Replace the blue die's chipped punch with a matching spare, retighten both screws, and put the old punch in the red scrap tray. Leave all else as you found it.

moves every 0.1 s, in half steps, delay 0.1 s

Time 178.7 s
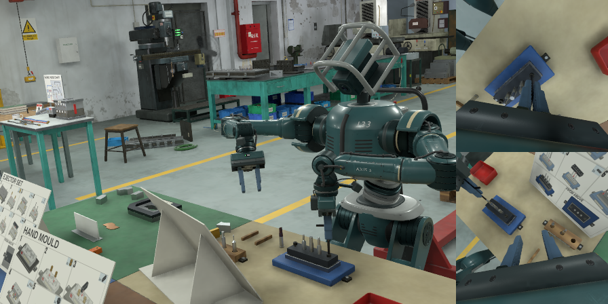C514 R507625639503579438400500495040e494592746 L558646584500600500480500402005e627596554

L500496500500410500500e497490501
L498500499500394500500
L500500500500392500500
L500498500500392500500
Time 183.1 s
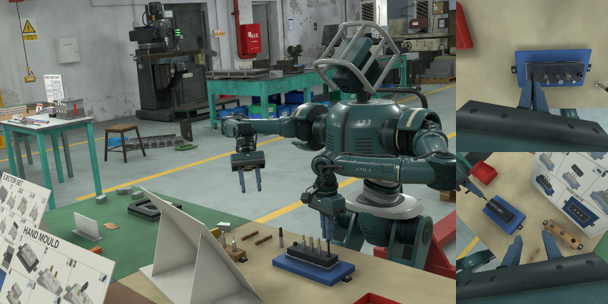C514 R507625639503579438400500495040e494591746 L557647584500600500470500595005e626596555

L499500502500602500500
L499500502500602500500e501494498
L500500500500602500500
L500500500500602500500
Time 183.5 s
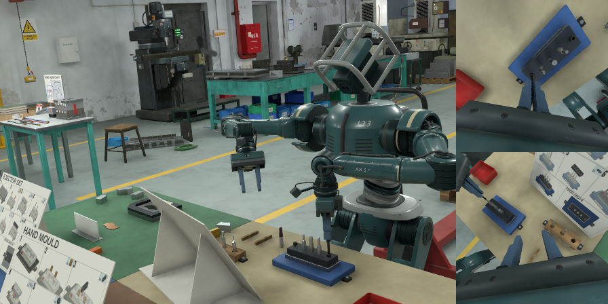C514 R507625639503579438400500495040e494592746 L557647584500600500544500590005e626596555

L500500500500602500500
L500500500500602500500
L500500500500602500500e500494500
L502500501499602502500
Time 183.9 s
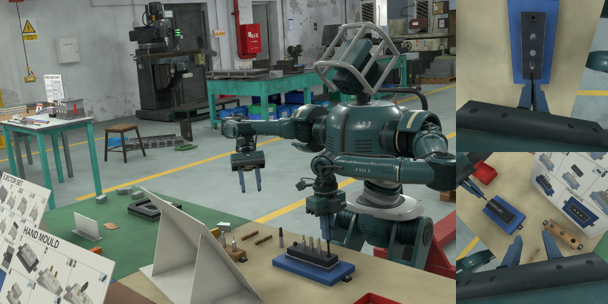C514 R507625639503579438400500495040e494591746 L557647584501600500594499535005e626596555

L502500501499602502500
L500500500500598500500
L500500500500576500500
L500500500500550500500
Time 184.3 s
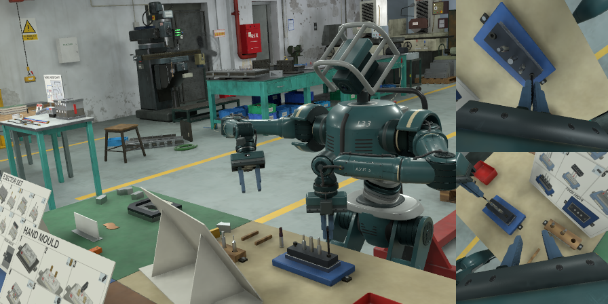C514 R507625639503579438400500495040e494591746 L557647584500600500595500468005e626596555

L500498500500536500500
L500498500500534500500e500494500
L500498500500536500500
L501498498500536500500
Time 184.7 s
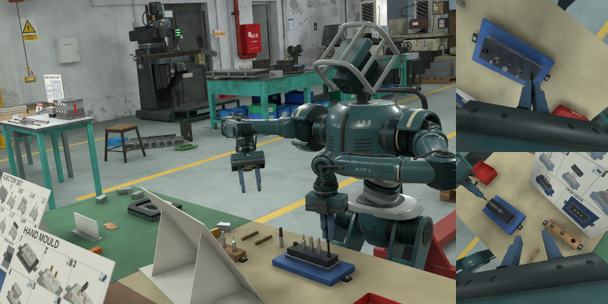C514 R507625639503579438400500495040e494591746 L558647584500600500583500444005e626595555

L501498498500536500500
L500498500500534500500
L500498500500528500500
L500500500500494500500
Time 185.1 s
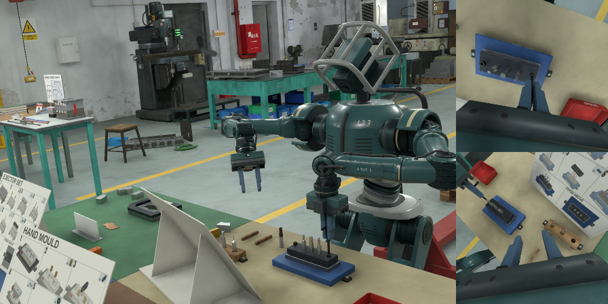C514 R507625639503579438400500495040e494591746 L558647584499600500569501427005e627596554

hold
hold
hold
hold
L500498500500492500500
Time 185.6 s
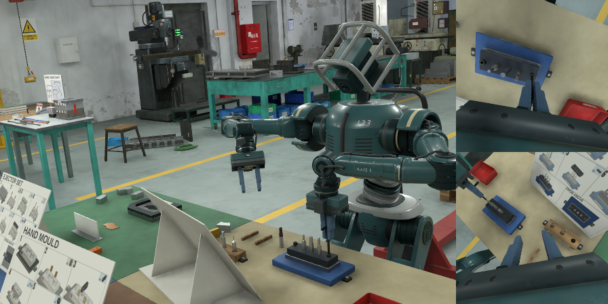C514 R507625639503579438400500495040e494591746 L558647584499600500573501432005e627596554

L500496500499486497500
L500490500499490497500
L500486500500492500500
L500484500500476500500
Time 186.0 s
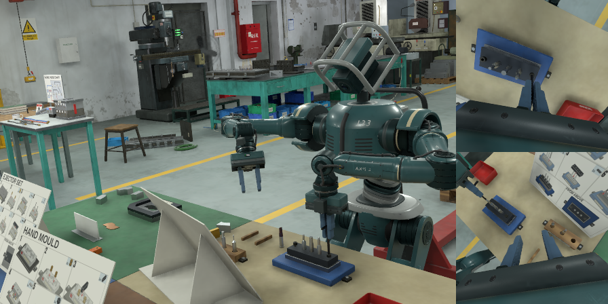C514 R507625639503579438400500495040e494591746 L557646584501600500578500437005e626595555

L499484502500454500500
L496476502500424500500
L496466502500402500500e496480500
L496460502500392500500e495474501
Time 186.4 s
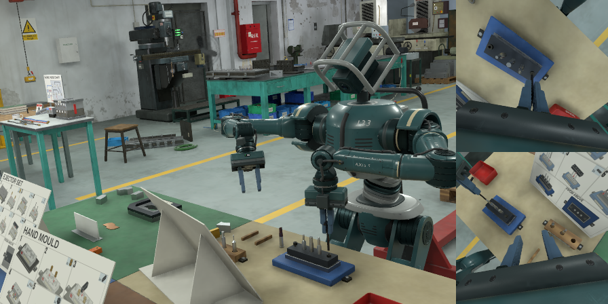C514 R507625639503579438400500495040e494591746 L557642584500600500594500466005e626594555

L495460504500392500500e495476501
L490462508500390500500
L485468514498390499500
L478476522500390500500
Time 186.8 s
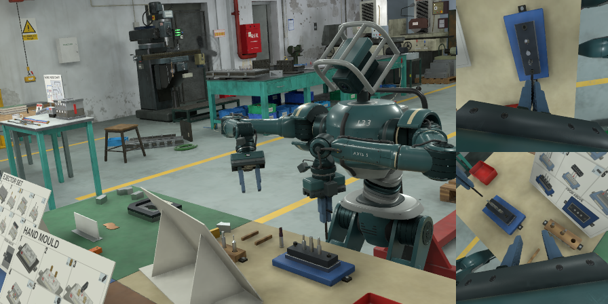C514 R507625639503579438400500495040e494591746 L556633586500600500584500554005e623588555

L473486526500392500500e468482511
L472492527500392500500
L471496529500390500500
L471498529500388500500
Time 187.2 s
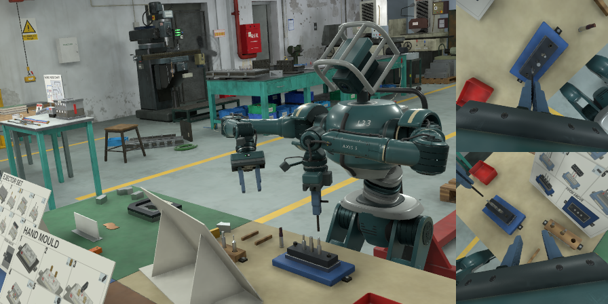C514 R507625639503579438400500495040e494591746 L551630590500600500530500596005e617586557

L470500531500390500500
L472500532499390502500e466484517
L473500530499390502500
L473502530499390502500
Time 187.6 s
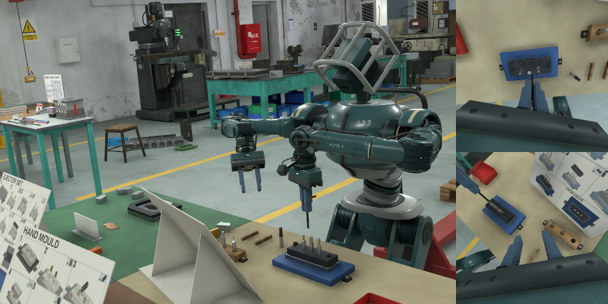C514 R507625639503579438400500495040e494591746 L544630598500600500442500581005e608583562

L473508530502390501500
L476516525500390500500
L480524521500390500500e477498514
L486528515499390502500
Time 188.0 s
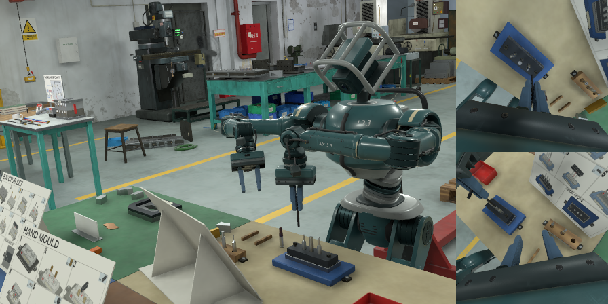C514 R507625639503579438400500495040e494591746 L538632604501600500401501513005e601583565

L493530512499394502500
L497526505500412500500
L499518502500438500500
L499510502500466500500
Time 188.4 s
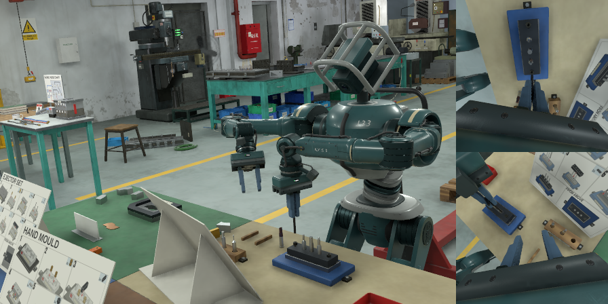C514 R507625639503579438400500495040e494591746 L536638606500600500416500446005e600585566

hold
hold
hold
hold
hold
